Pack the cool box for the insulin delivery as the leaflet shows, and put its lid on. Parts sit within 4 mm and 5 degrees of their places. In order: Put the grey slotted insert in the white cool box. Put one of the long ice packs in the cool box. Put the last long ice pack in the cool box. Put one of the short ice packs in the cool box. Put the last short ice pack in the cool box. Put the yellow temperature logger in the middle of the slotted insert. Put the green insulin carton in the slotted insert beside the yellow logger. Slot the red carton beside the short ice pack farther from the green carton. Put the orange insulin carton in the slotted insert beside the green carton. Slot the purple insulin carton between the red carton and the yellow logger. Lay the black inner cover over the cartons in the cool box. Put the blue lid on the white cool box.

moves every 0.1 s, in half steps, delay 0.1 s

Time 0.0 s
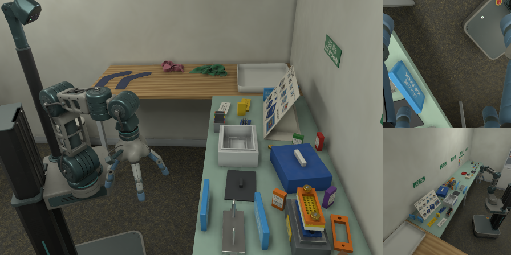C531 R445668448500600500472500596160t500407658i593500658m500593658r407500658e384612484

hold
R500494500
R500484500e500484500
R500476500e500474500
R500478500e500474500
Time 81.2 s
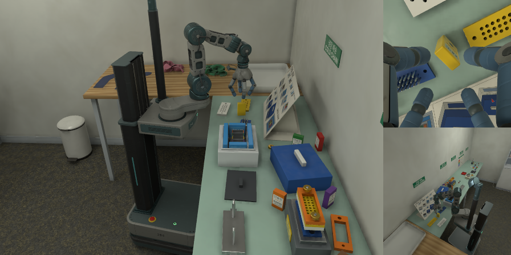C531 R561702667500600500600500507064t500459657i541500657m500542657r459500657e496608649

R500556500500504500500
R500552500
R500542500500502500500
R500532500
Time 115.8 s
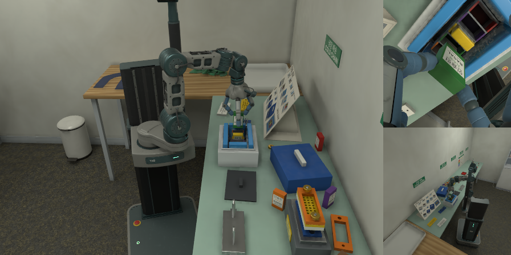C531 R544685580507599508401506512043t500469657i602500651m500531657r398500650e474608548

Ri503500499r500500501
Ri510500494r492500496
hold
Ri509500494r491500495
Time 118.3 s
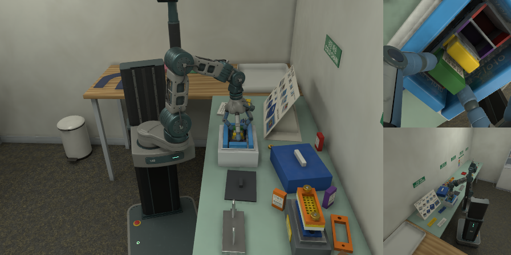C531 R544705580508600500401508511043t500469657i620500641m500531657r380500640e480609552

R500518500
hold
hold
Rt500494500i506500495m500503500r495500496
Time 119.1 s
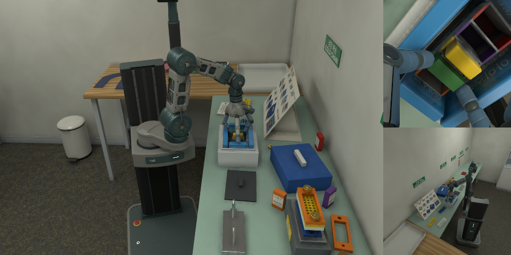C531 R544709580508600499401508511049t500464657i625500636m500531656r375500637e482609553

Rt500495503m500511503
Rt500500504m500509503
Rt500505504r500500499
Rt500505503r498500498
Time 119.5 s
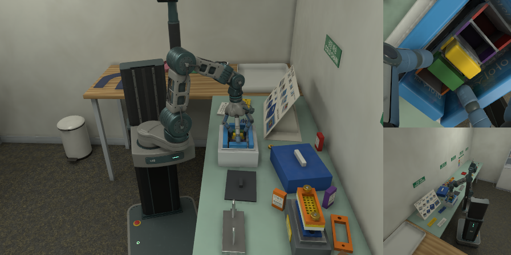C531 R544709580508600499401508511051t500463657i626500636m500533656r373500636e482609553

Rt500504501m500506502r498500497
Rt500501499m500504503
Rt500497497m500502502r501500500
Rt500493497m500501502r500500501
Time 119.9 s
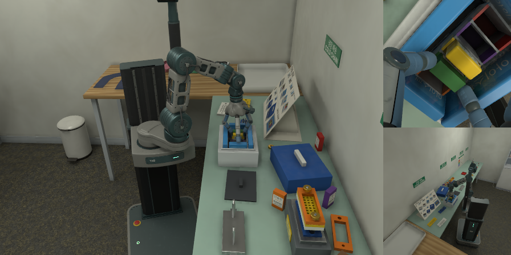C531 R544709580508600499401508511047t500468660i626500636m500534657r373500635e482609553

R497496501t500493497m500500501
R497484501t500493497m500501500r499500499
R500470500t500496499m500501499
R500460500t500500501m500502498r498500498
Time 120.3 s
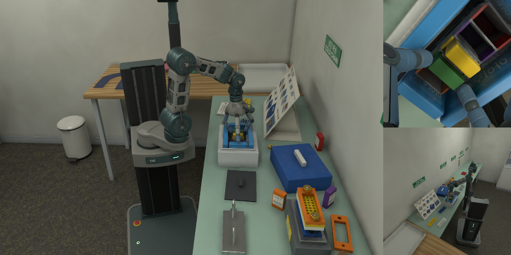C531 R544707580507600499401508511053t500462655i626500636m500533658r374500636e481609553

R500466500t500504502m500500499r497500497
Rt500505502
R500496500m500500501
hold
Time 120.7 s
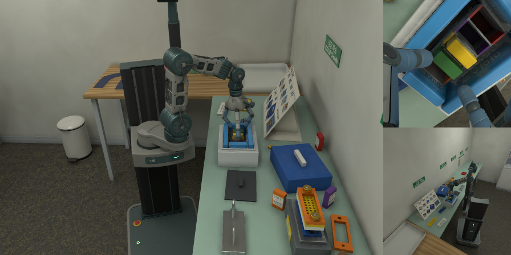C531 R544701580508600499401508511052t500463657i626500636m500534657r371500634e479609552

Rt500501500
R500500500t500498500i470500519m500503500r529500520
Ri455500522r548500525
Rr543500520
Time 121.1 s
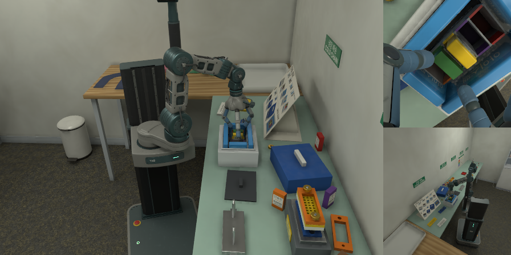C531 R544701580508600499401508511053t500464657i613500646m500535658r384500644e479609552

Ri475500506r527500508
Ri485500501r516500501
Ri487500500r513500500
Ri488500500r512500500
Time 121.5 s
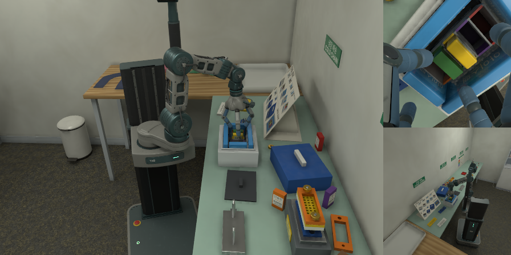C531 R544701580508600499401508511055t500463657i578500657m500537658r422500657e479609552

Ri487500500r512500500
Ri487500500r513500500
Ri488500500r512500500
Ri488500500r512500500
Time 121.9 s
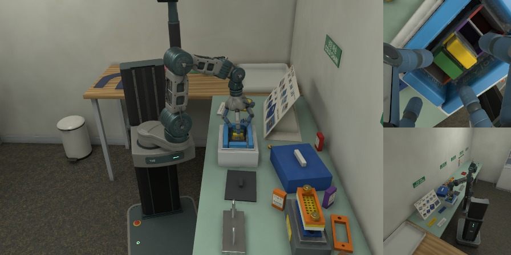C531 R544701580508600499401508511055t500463657i562500657m500537658r437500657e479609552

Ri488500500r512500500
Ri488500500r512500500
Ri488500500r512500500
Ri488500500r512500500
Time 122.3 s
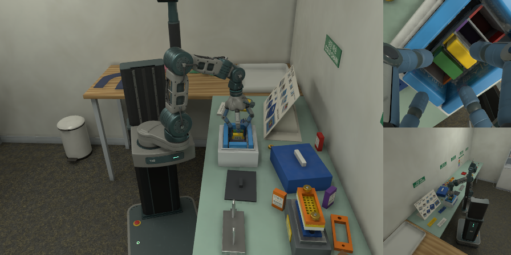C531 R544701580508600499401508511055t500463657i549500657m500537658r450500657e479609552

Rt500502499i498500499m500497499r502500499
Rt500508497i491500497m500488496r509500497
Rt500501500i497500500m500498500r503500500
Rt500504499i489500498m500493498r511500498
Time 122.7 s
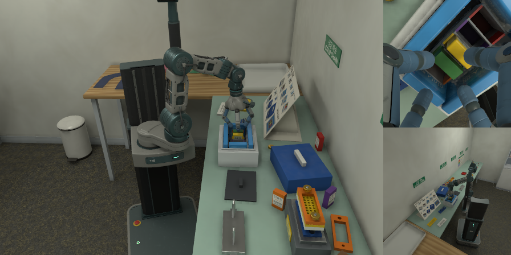C531 R544701580508600499401508511045t500467656i539500656m500531656r460500656e479609552

Rt500495502i499500502m500507502r501500502
Rr500500501
hold
hold
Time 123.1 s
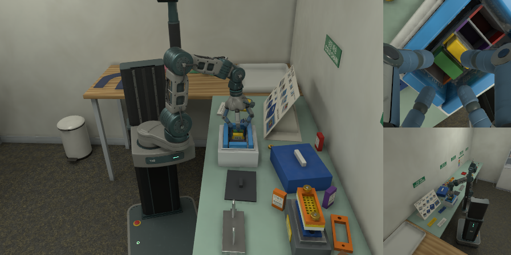C531 R544701580508600499401508511053t500463657i537500657m500535657r463500657e479609552

R521496497502510496500
R544492493504520493500
R561490490504528491500
R571490488503534490500
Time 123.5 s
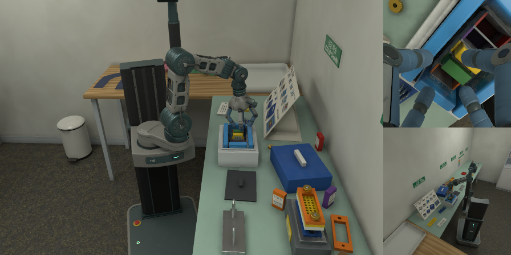C531 R550700579511599500403510520055t500463658i537500658m500537657r463500657e481609552

R576492486504536488500
R578496483505536489500
R577498480506536487500
R578498483506536487500
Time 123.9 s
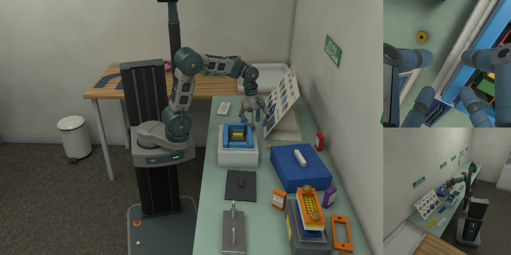C531 R566699575517599499412516545055t500463658i537500658m500537657r463500657e489611555

R577500484507534486500
R576504482509534487500
R574508481509534487500
R573510483509534487500
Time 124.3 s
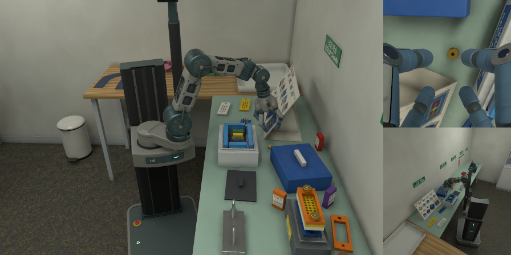C531 R583699572525597499428519567055t500463658i537500658m500537657r463500657e498613557

R574512485510532485500
R574512485510532485500
R572510489512534486500
R574506494513534487500
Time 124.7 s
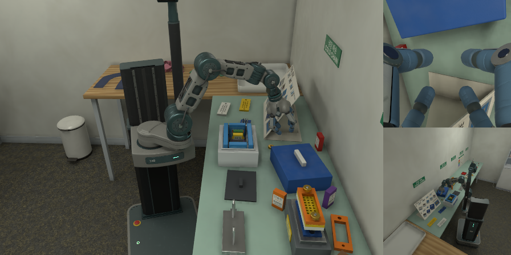C531 R599702568534594499449520584055t500463658i537500658m500537657r463500657e508618558

R576502500513532487500
R575500501513534487500
R574500503515534487500
R575498501516534486500
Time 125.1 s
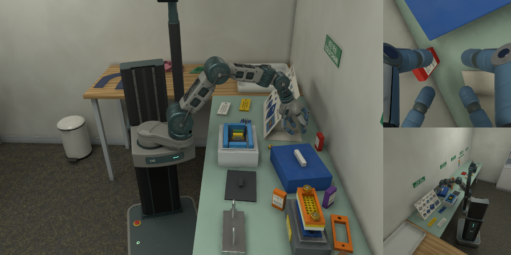C531 R615702568542591498473514595055t500463658i537500658m500537657r463500657e517624560

R574498499516532486500
R570500499515530487500
R562500497514526489500
R549500495511520492500
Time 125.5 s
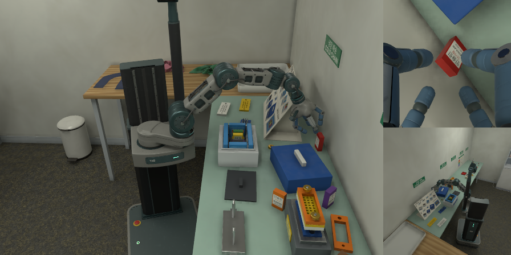C531 R631702568549587498496504600055t500463658i537500658m500537657r463500657e527631563

R526500497507512495500
R509500500502504496500
R500498500
hold
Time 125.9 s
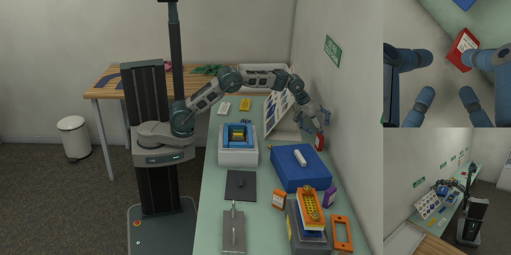C531 R636702568552586498504500600055t500463658i537500658m500537657r463500657e531636564

hold
R513520513
R528540525500498500500
R529552528
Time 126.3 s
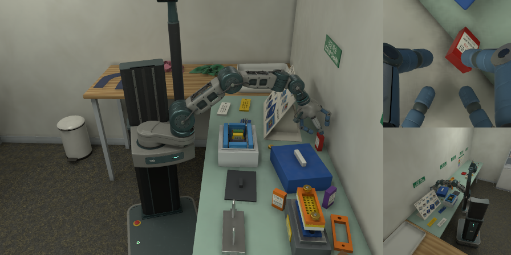C531 R638705569552586498503500600055t500463658i537500658m500537657r463500657e532637564

R520550519500498500500
R508544511
R503538504
R499524502
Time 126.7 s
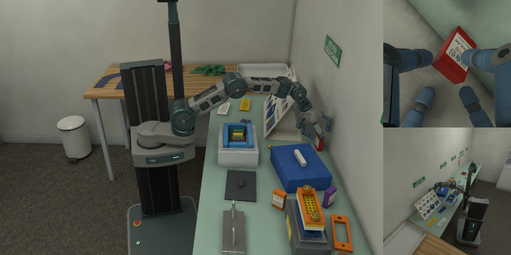C531 R641715573551586499502500600055t500463658i537500658m500537657r463500657e537644567

hold
hold
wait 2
Rt500505500i494500500m500495500r504500500
hold
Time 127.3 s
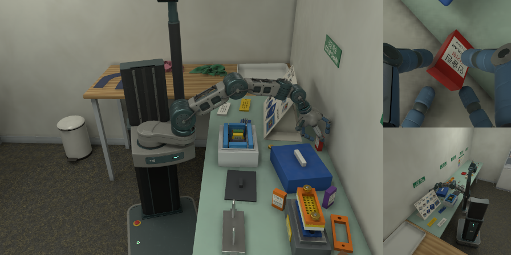C531 R641717573552586499502500600055t500463658i537500658m500537657r463500657e538645567

Rt500505500i494500500m500495500r504500500
Rt500504500i496500499m500495500r504500500
Rt500501500m500499500r504500501
Rt500503499i496500498m500496498r503500499
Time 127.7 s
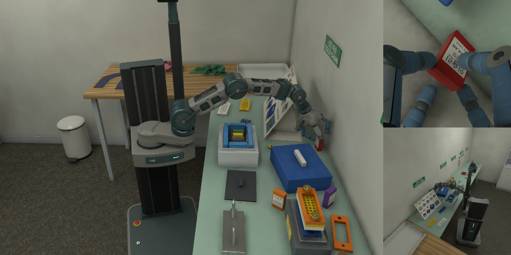C531 R641717573552586499502500600046t500468658i531500658m500533658r467500657e537645567

Rt500506497i491500497m500490496r507500497
Rt500510496i487500495m500485494r511500495
R498490499i489500496
R498476499
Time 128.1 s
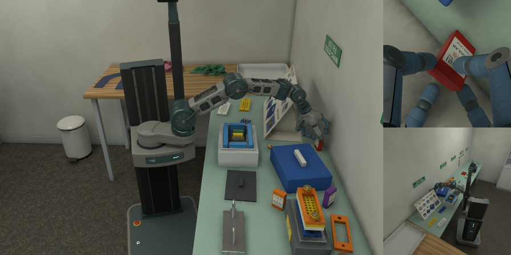C531 R641717573552586499502500600043t500469657i523500655m500531657r474500655e538645567

R500460500
R500446500
R496444496501504503500
R489450486503512504500
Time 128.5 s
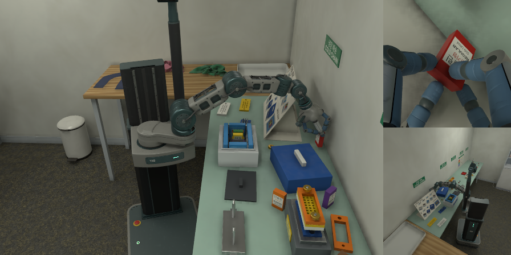C531 R641709573552586499502500600043t500470657i517500652m500531657r480500653e536643567

R484456479506522505500
R478456471508528506500
R476454468509534509500
R474452467509534509500
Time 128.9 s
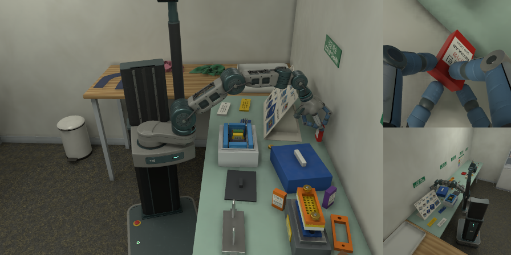C531 R638699569548587495516496599043t500470657i516500652m500531657r480500653e535639567

R473456469507534508500
R470456465505534507500
R469458469504534506500
R467464468503532508500
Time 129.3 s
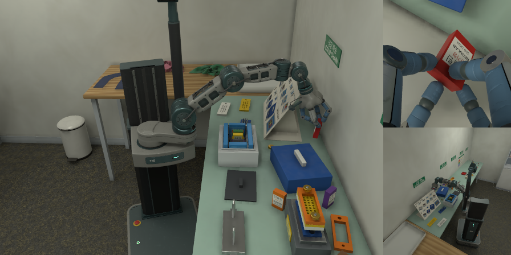C531 R632690561541590489540492591043t500470657i516500652m500531657r480500653e534637568

R465470472501528507500
R465478476499522506500
R473486482498514504500
hold
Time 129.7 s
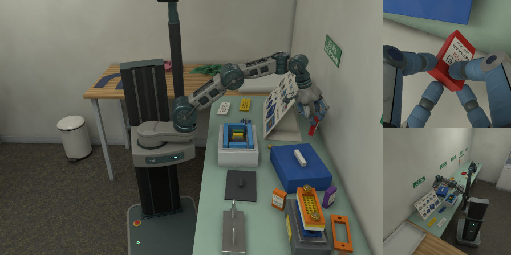C531 R625683555535592483558493581043t500470657i516500652m500531657r480500653e534636573

R496502496499502502500
hold
hold
Rt500508498i506500503m500486495r494500503
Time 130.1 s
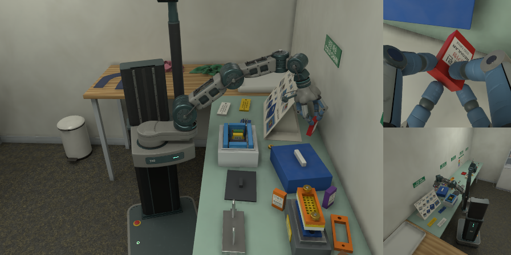C531 R624683554533593482561494579043t500470657i516500652m500531657r480500653e535636574

R498500499
hold
Ri506500502r494500502
Ri506500502r494500502
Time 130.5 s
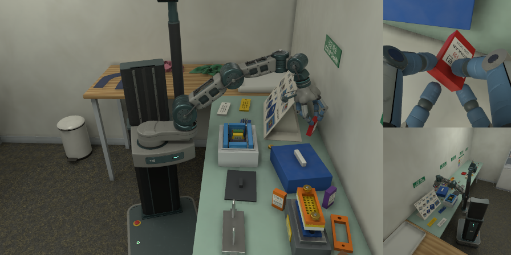C531 R624683554533593482561494579043t500469657i521500655m500531657r475500655e534636574

Ri506500502r494500502
Ri506500502r494500502
Ri506500502r494500502
Ri506500502r494500502
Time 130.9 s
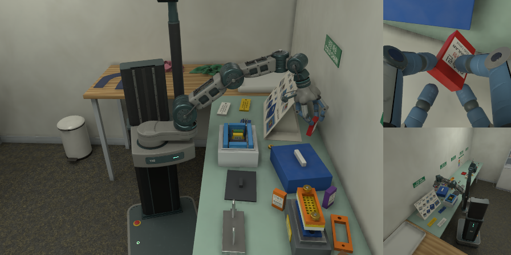C531 R624683554533593482561494579043t500469657i528500657m500531657r468500657e534636574

Ri506500501r494500501
Ri506500501r494500501
hold
hold
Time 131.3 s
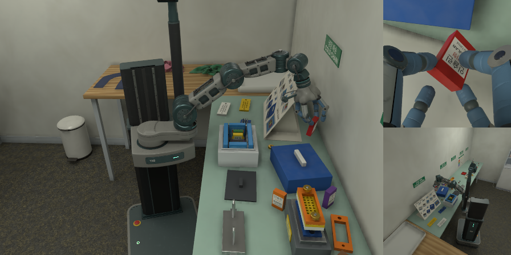C531 R624683554533593482561494579043t500469657i535500659m500531657r461500659e534636574

R479486501499508502500i513500502r487500501
R459472502498514504500i513500502r487500501e489488535
R437470502497516505500i513500501r486500501e479470539
R424478496494518508500i514500501r486500500e459456529
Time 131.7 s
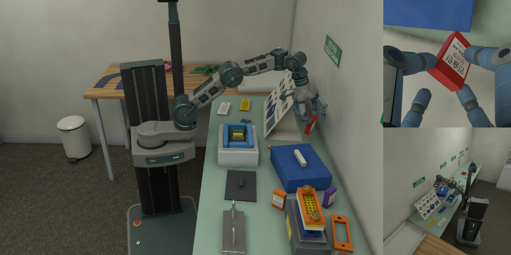C531 R620680554532593480564494576043t500469657i545500660m500531657r451500660e534634577

R415492487491520509500i514500500r486500500e437438518
R411504485491520509500i514500500r486500499e429436514
R412510492495522506500e429446516
R416510499495528502500e437458518
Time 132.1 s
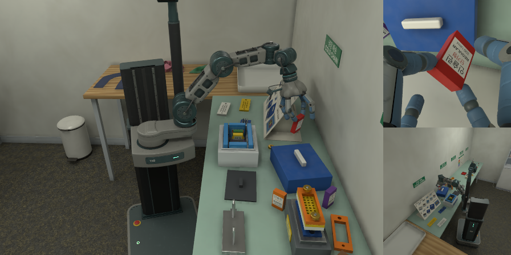C531 R604677552524593472574501567043t500469657i561500661m500531657r435500661e522623582

R420508503496534498500e443466521
R425504507496536496500
R428504511496538494500
R430504515496538494500
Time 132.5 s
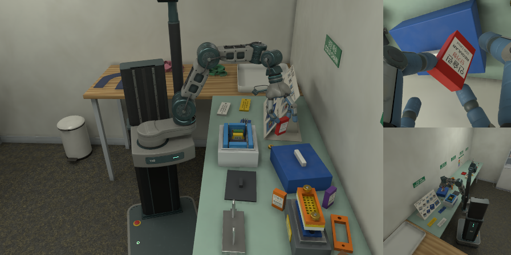C531 R587679552518592465587502549042t500469657i565500661m500531657r431500660e508615586

R429504516496536494500
R428504516497534496500
R425504516496532500500
R427506517494528504500
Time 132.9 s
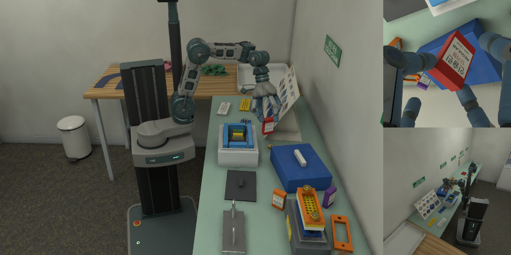C531 R572680555513590458597498524042t500469657i565500661m500531657r430500660e498611590

R426508519493526505500
R427510517493524505500
R429512514494524504500
R434514512494522504500e475496501
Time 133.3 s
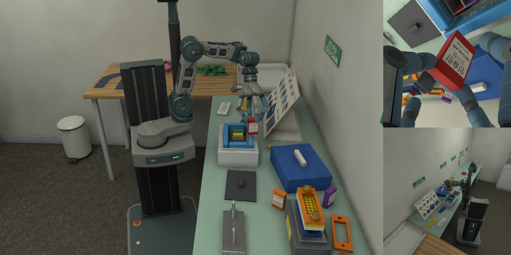C531 R556681559502588453600500505042t500469657i565500661m500531657r430500660e491610595

R442514509493520501500e480496495
R455512505493516501500e485496495
R474506503
hold
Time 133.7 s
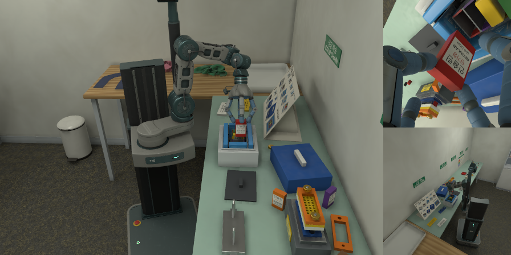C531 R543684561495586448600500491042t500469657i565500661m500531657r430500660e486609594

hold
R500500500
R500500500500502500500
hold
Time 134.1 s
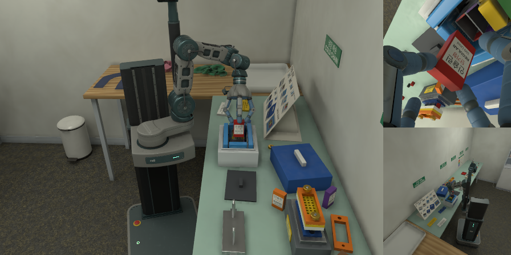C531 R542684561494585448599501490042t500469657i565500661m500531657r430500660e486609594

R500500500
Ri512500498r494500500
Ri514500498r486500497
Ri514500497r486500497
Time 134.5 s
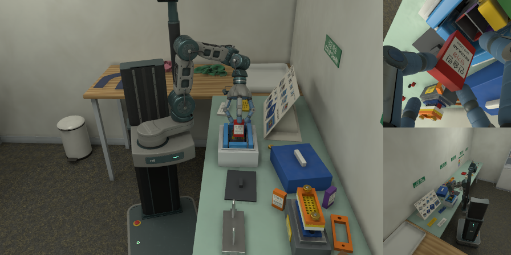C531 R542684561494585448599500489042t500469657i568500661m500531657r429500660e486609594

Ri514500497r486500497
Ri513500496r487500496
Ri513500496r487500496
Ri513500495r489500496
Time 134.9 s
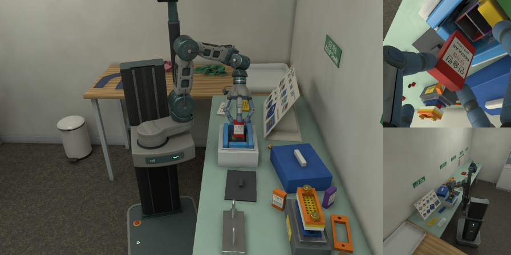C531 R542684561494585448599500489042t500469657i585500657m500531657r412500656e486609594

Rr492500497
hold
hold
Ri502500500r496500499
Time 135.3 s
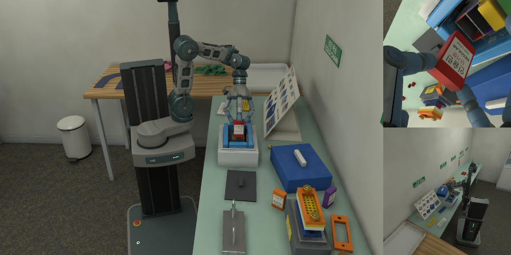C531 R542684561494585448599500489042t500469657i598500653m500531657r401500652e486609594

Ri510500495r489500494
Ri511500495r489500494
Ri510500494r490500494
Ri507500496
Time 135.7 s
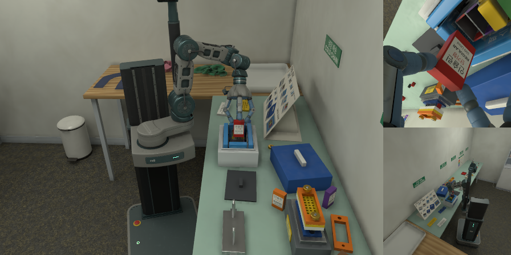C531 R542684561494585448599500489042t500469657i607500649m500531657r392500647e486609594

Ri506500497r496500498
Rr497500498
hold
hold
R500522500500498500500
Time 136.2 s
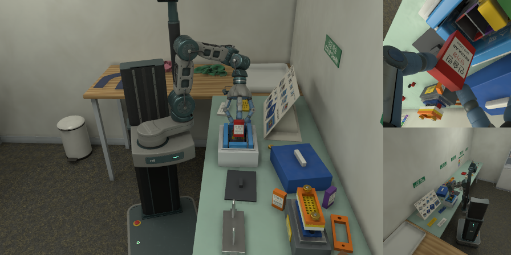C531 R542684561494585448599500489042t500469657i614500645m500531657r386500644e486609594

R500544500499498502500
R500552500
R501548503
R499538502
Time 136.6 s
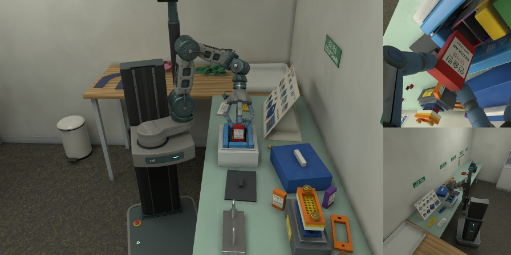C531 R542692561493585448599501490042t500469657i614500645m500531657r386500644e487609595

R498528499503500499500
R498516499505500498500
R499508497510500498500
R499502497513498497500
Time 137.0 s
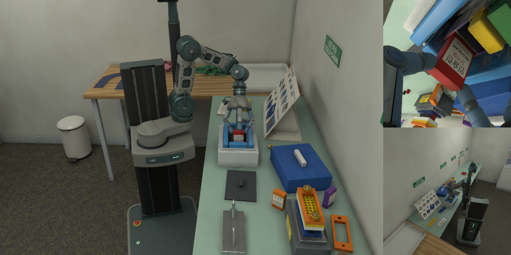C531 R542698561494586449599501489042t500469657i614500645m500531657r386500644e488609594

R499502497513500497500
R498502499512500499500
R498502499513500500500
R499502497514500498500
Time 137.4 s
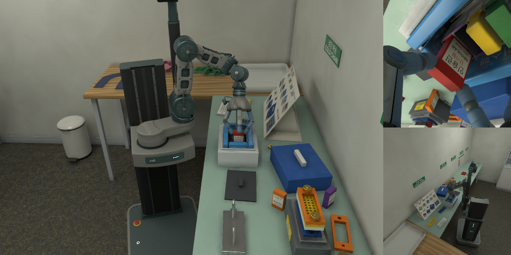C531 R542699561495590456599501490042t500469657i614500645m500531657r386500644e485609591

R499502497514500498500
R499502497513500497500
R499502497512500499500
R499502497513500500500
